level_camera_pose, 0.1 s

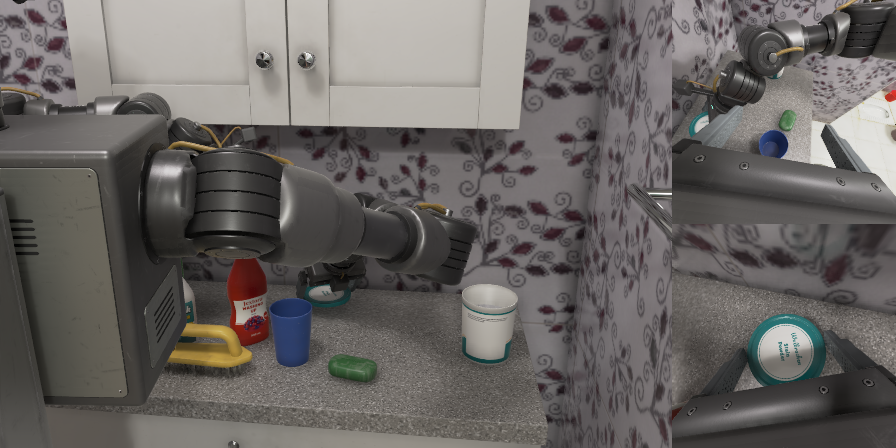R -28 625 1283, -20 79 58, 94 -1 33, 107. L -100 393 1086, 78 62 -10, -13 0 -99, 110. Camera 669, 0 35 94, 100 1 0
R493656571480579558594499533107 L475598521578562490487500401110

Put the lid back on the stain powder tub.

R503650564480581556594500533102
